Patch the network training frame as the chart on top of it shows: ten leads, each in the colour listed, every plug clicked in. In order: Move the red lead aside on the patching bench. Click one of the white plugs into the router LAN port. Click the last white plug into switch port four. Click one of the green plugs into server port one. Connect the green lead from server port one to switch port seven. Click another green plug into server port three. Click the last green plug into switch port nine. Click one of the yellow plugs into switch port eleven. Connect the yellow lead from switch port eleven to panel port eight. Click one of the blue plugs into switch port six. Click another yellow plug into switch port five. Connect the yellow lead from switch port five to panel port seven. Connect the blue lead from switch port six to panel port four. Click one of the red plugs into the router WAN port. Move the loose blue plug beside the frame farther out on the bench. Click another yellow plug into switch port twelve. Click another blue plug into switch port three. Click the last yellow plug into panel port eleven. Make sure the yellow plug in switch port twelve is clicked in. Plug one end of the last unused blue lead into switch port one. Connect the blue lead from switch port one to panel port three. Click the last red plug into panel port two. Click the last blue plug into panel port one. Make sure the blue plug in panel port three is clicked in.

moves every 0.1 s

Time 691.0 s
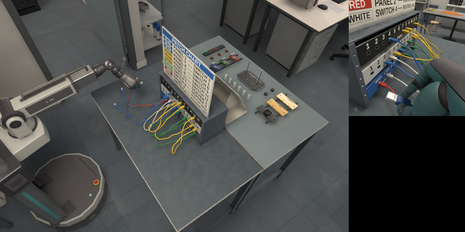C553 R442797537541585534564500423000t514538621i517560622m507533570r492528564l483531556e380759526

Rt504516493i501484495
Rt504511496i500488497
hold
hold
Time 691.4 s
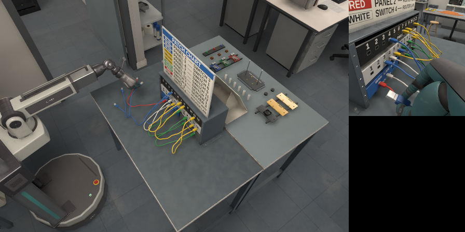C553 R442797537541585534564500423000t515537622i516561622m507533570r492528564l483531556e380759526

R500500501t502513495i502489497
hold
hold
hold
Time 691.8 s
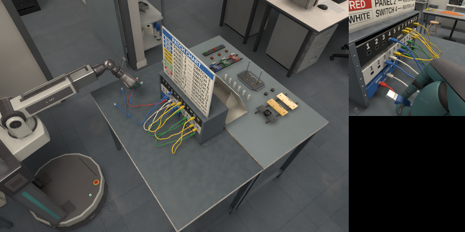C553 R442797537541585534564500423000t516536622i516560622m507533570r492528564l483531556e380759526

hold
hold
hold
R502514505501497500500t501512495i501490497
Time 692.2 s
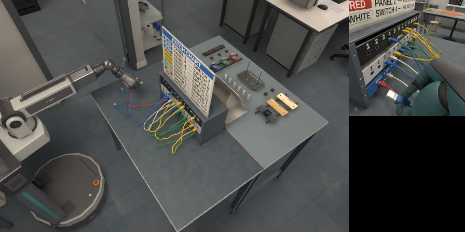C553 R442797537541585534564500423000t516536622i516560622m507533570r492528564l483531556e380759526

R504529510501494499500t501511496i501491498
R506539514501492499500
R507545516502491499500t501513495i502487497
R507547516502491499500t501515494i502486496
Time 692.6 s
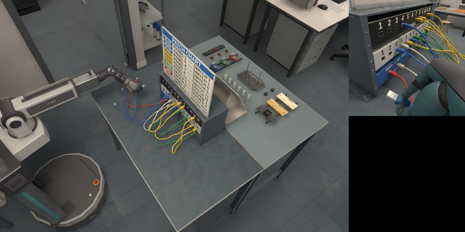C553 R444813543538584540572500431000t515537622i516560622m507533570r492528564l483531556e382773527

R507547516502491499500t501517493i502484495
R507547517502490498500t502518492i502483494
R507546517502491498500t503520491i503481493
R508540516502494499500i503481494
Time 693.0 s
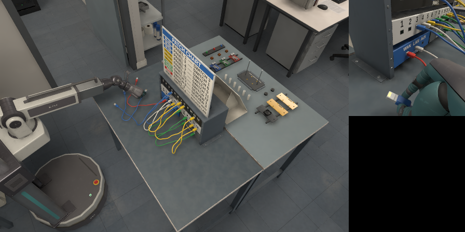C553 R446833551534581547581500441000t514537621i516560622m507533570r492528564l483531556e384791528

R509532514501496500500
R507522510t503519492
R504513507
R503507505t503515494i503484495
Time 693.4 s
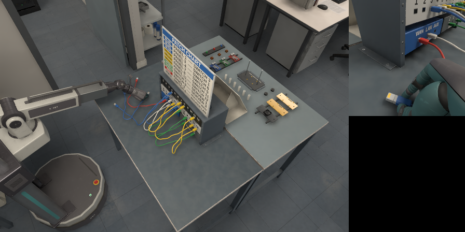C553 R449843555533581548583500444000t514537621i516561622m507533570r492528564l483531556e388800531

R503506504t502509497i501491498
R503507504t503511496i502488497
Rt503512496i502485496
Rt503514495i503482495
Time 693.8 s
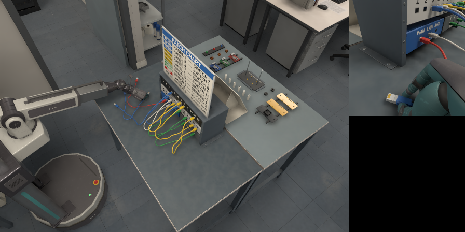C553 R449844556533581549583500444000t514538621i516562622m507533570r492528564l483531556e388800531

Rt503516494i503480494
Rt504518492i503481494
hold
hold
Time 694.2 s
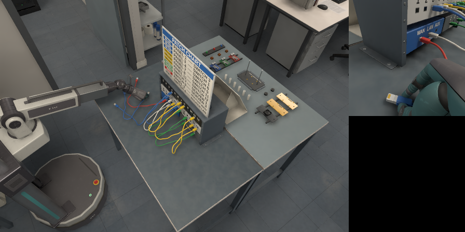C553 R449844556533581549583500444000t514538620i516561622m507533570r492528564l483531556e388800532

hold
hold
hold
R504490496499503500500
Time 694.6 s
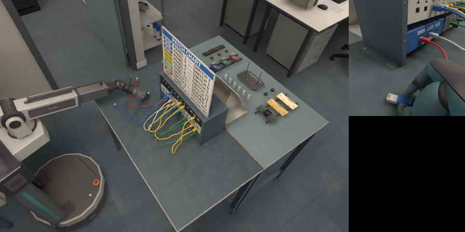C553 R449843556533581548583500444000t514539620i516562622m507533570r492528564l483531556e388800532

R505473488499506500500t505524489i505472490
R506460477498510501500t504523489i504475491
R506456467497514502500t504521491i504479493
R509456463497517502500t505525488i503477491
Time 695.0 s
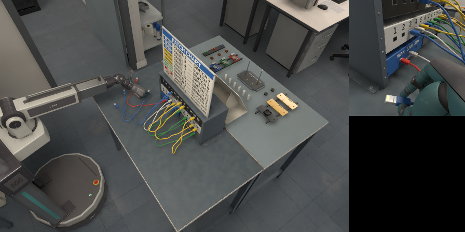C553 R452826545539583540572500430000t513538621i520560622m507533570r492528564l483531556e389786529

R513458464496518502500t506527486i501474489
R525462469496518502500t508528485i502472488
R536469476497517502500
R540486490498513501500i505472489
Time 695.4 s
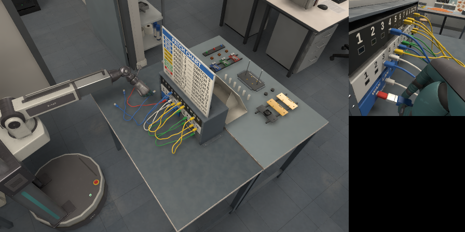C553 R464811532544586526552499415000t513538621i516560622m507533570r492528564l483531556e401771528

R537501502498508500500
R523505504499504500500
Rt506525488i504475491
Rt506522490i504478493
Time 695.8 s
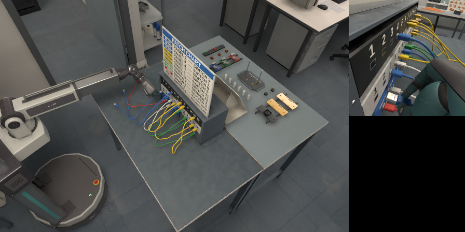C553 R472813533545586523548498412000t514538621i518561622m507533570r492528564l483531556e412772533

Rt504514495i501487497l501500500
Rt504512495i498489497
R501501501t505514495i497490497
R501501502499500501500t505514494i500492498l500500501
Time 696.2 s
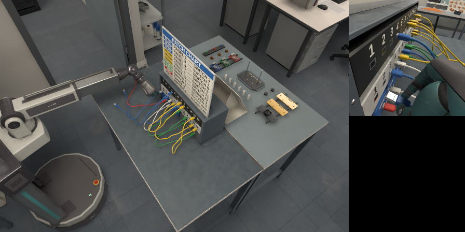C553 R472813533545586522548498412000t515536622i516560622m507533570r492528564l483531556e411772533

R504502506498499506500t503513495i500493498
R506503509497498510500i501494498
R505502507497498508500t501511496i501494499
R502500503499499503500t501509497i501492498
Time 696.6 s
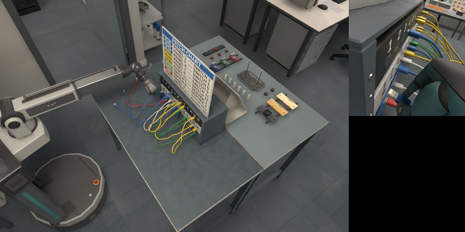C553 R473814536536591520550500413000t516538621i516563622m507533570r492528564l483531556e417770536

Rt500507497
Rt500506498
hold
hold
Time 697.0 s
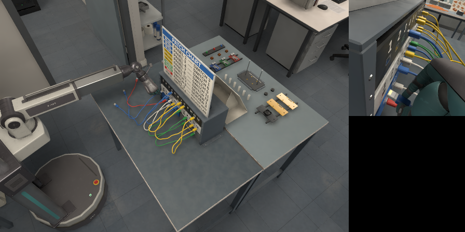C553 R473814536535591520550500413000t515537621i516562622m507533570r492528564l483531556e417770536

R500502500500495498500t501508497i501493499
R499503499499491496500
R498502499499494496500t500508497
R499501500500498498500l501500501
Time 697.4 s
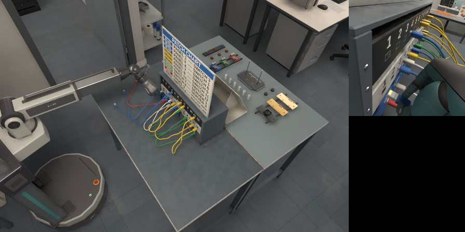C553 R473815536538590522557497418000t515537621i516562622m507533570r492528564l483531556e414772533

hold
hold
hold
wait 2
R503500500
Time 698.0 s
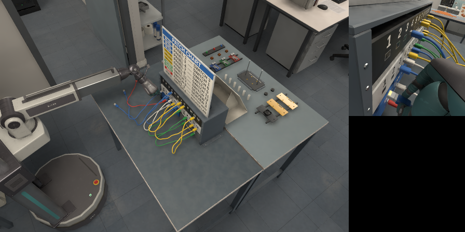C553 R473815536538590523557497418000t515537621i516562622m507533570r492528564l483531556e414772533

R504499500
R503499501
hold
hold
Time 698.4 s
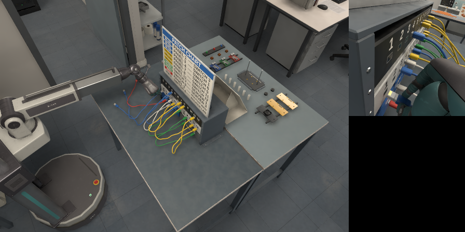C553 R474814536538590523557497418000t514537621i516562622m507533570r492528564l483531556e415772533

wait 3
R501501500
R502501501
R503501502
R503500502
